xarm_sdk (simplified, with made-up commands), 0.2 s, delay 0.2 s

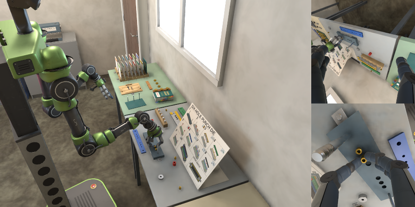R 512 -278 861, 2 1 -100, -75 66 -1, 14, tips 0 -11 145, 12 11 145, -12 30 147. L 429 174 1020, 20 -70 -68, 45 69 -57, 126, tips 0 75 145, 12 -74 147, -12 -74 147. Base. Camera -64 -1184 1935, 45 69 -57, 83 -56 -2
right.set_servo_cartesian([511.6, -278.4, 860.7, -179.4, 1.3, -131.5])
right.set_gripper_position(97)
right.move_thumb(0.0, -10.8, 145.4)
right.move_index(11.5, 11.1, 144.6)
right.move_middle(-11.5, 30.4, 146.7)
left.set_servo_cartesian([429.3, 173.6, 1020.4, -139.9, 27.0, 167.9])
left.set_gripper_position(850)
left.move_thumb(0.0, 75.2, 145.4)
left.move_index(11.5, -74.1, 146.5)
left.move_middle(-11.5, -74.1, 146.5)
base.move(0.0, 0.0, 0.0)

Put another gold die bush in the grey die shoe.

right.set_servo_cartesian([512.3, -277.2, 857.2, -179.4, 1.3, -131.5])
right.set_gripper_position(0)
right.move_thumb(0.0, -7.2, 144.0)
right.move_index(11.5, 6.5, 142.7)
right.move_middle(-11.5, 30.2, 146.6)
left.set_servo_cartesian([429.5, 173.6, 1020.3, -139.9, 27.0, 167.8])
